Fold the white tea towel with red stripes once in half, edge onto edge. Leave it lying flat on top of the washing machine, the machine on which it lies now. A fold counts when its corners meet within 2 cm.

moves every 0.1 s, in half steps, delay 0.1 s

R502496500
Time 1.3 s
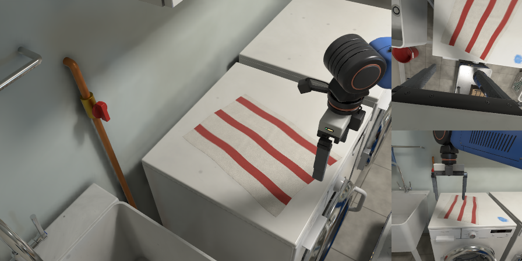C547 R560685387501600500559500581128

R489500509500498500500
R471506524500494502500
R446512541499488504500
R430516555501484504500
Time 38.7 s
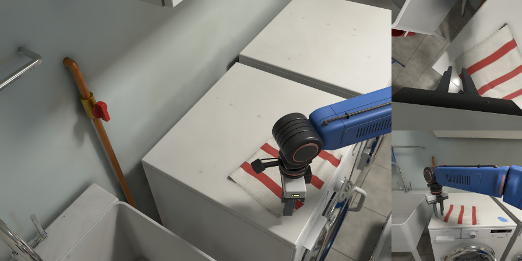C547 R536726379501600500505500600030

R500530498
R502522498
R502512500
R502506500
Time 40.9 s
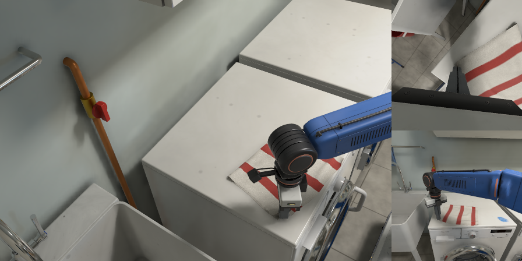C547 R534733377501600500505499600002

hold
hold
R502496500500500500514
hold
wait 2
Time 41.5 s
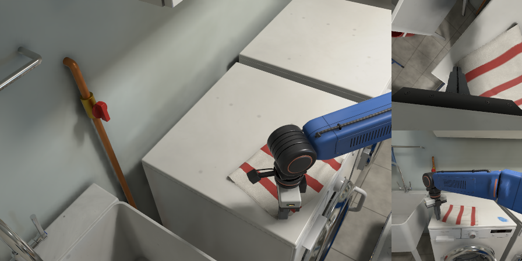C547 R534733377501600500505499600010

hold
hold
R504478501
R506444501
R512410500500500502540
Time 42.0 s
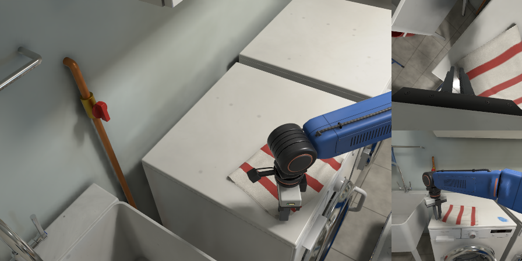C547 R534731377501600501505499600016

R522392499500500502540
R535388497500500500540
R543390498500500500540
R547404496500500500540
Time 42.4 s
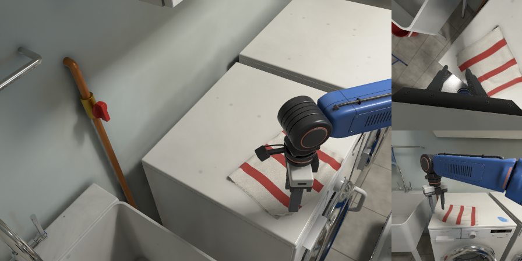C547 R539710377500600500505500600067

R545424498500500500540
R533452498500500498532
hold
R504494499
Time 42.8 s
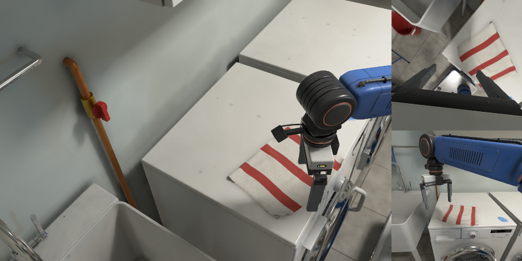C547 R546696376500600500505500600128

hold
hold
hold
hold
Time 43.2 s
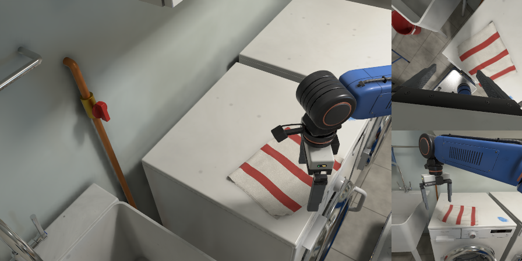C547 R546697376501600500505500600128

hold
hold
hold
hold
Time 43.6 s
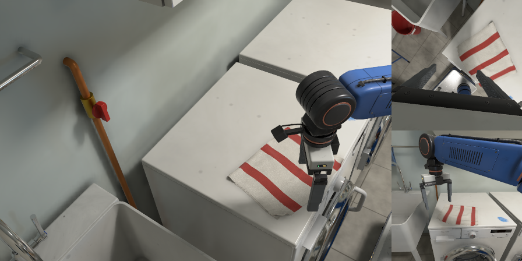C547 R546697376501600500505500600128

done
